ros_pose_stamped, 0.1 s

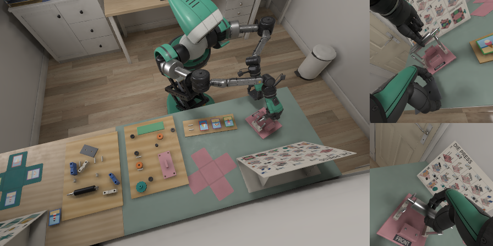R 688 71 125, 3 -1 -100, 100 -7 3, 24, tips 15 27 124, 24 66 125, 6 66 125, -10 43 56, -22 42 51. L 519 131 71, 0 0 -100, -100 9 0, 53, tips 15 -11 124, 23 -79 126, 6 -79 125, -10 -43 56, -22 -42 51. Base. Camera 793 -582 1021, -36 24 -90, 61 79 -4
right_pose: {position: {x: 0.6875, y: 0.0713, z: 0.1250}, orientation: {x: 0.732, y: 0.681, z: 0.009, w: 0.014}}
right_gripper: {position: 0.0240}
right_thumb: {thumb_x: 0.0153, thumb_y: 0.0270, thumb_z: 0.1244}
right_index: {index_x: 0.0235, index_y: 0.0660, index_z: 0.1253}
right_middle: {middle_x: 0.0062, middle_y: 0.0660, middle_z: 0.1252}
right_ring: {ring_x: -0.0103, ring_y: 0.0431, ring_z: 0.0560}
right_little: {little_x: -0.0221, little_y: 0.0421, little_z: 0.0508}
left_pose: {position: {x: 0.5194, y: 0.1306, z: 0.0712}, orientation: {x: -0.675, y: 0.738, z: -0.002, w: 0.000}}
left_gripper: {position: 0.0532}
left_thumb: {thumb_x: 0.0151, thumb_y: -0.0107, thumb_z: 0.1244}
left_index: {index_x: 0.0228, index_y: -0.0790, index_z: 0.1256}
left_middle: {middle_x: 0.0062, middle_y: -0.0787, middle_z: 0.1246}
left_ring: {ring_x: -0.0099, ring_y: -0.0428, ring_z: 0.0556}
left_little: {little_x: -0.0219, little_y: -0.0422, little_z: 0.0508}
base: {forward: 0.0000, left: 0.0000, turn_left: 0.000}

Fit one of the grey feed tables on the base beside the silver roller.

right_pose: {position: {x: 0.6870, y: 0.0712, z: 0.0905}, orientation: {x: 0.732, y: 0.681, z: 0.011, w: 0.014}}
right_gripper: {position: 0.0094}
right_thumb: {thumb_x: 0.0178, thumb_y: 0.0539, thumb_z: 0.1144}
right_index: {index_x: 0.0218, index_y: 0.0524, index_z: 0.1210}
right_middle: {middle_x: 0.0053, middle_y: 0.0525, middle_z: 0.1199}
right_ring: {ring_x: -0.0107, ring_y: 0.0426, ring_z: 0.0558}
right_little: {little_x: -0.0217, little_y: 0.0421, little_z: 0.0507}
left_pose: {position: {x: 0.5191, y: 0.1301, z: 0.0719}, orientation: {x: -0.675, y: 0.737, z: -0.002, w: 0.001}}
left_gripper: {position: 0.0384}
left_thumb: {thumb_x: 0.0154, thumb_y: -0.0270, thumb_z: 0.1224}
left_index: {index_x: 0.0218, index_y: -0.0720, index_z: 0.1244}
left_middle: {middle_x: 0.0062, middle_y: -0.0702, middle_z: 0.1223}
left_ring: {ring_x: -0.0100, ring_y: -0.0430, ring_z: 0.0553}
left_little: {little_x: -0.0214, little_y: -0.0418, little_z: 0.0512}
